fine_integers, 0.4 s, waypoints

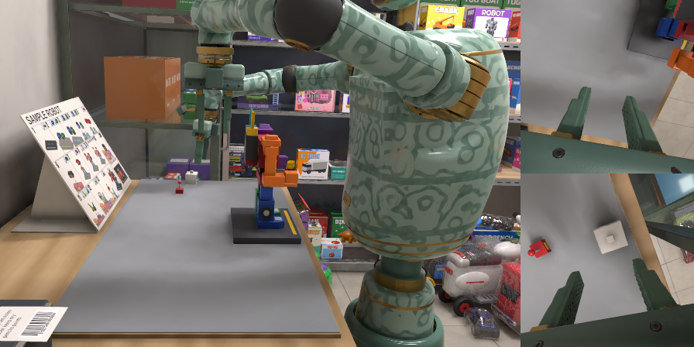R 513 -381 96, 11 -1 -99, -19 -98 -1, 58. L 462 109 271, 0 1 -100, -100 -2 0, 38. Base. Camera 436 1020 416, -7 -97 -25, -100 6 5
51348,-38058,9577,-31186,3048,-1697,5753,46210,10920,27131,-22468,21920,78,3750,0,0,0

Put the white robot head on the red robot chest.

51913,-38403,9368,-30868,-7035,-1979,5753,46202,10924,27137,-22469,21921,78,3750,-9,-5,-2
